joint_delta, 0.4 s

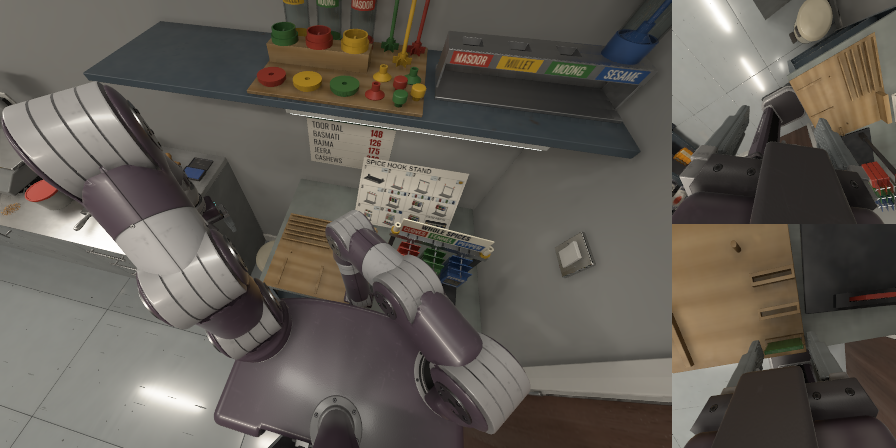R joints -49 83 9 110 21 -33 30, 281 -2 42, 25 -1 -97, 0 -100 1, 64. L joints 50 6 24 118 0 32 -1, 254 423 391, 0 1 -100, 76 -65 0, 94. Torso joints 971. Base. Camera 9 19 983, 52 12 -85, 24 -97 0

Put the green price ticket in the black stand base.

R500499500500501501499476 B500500500
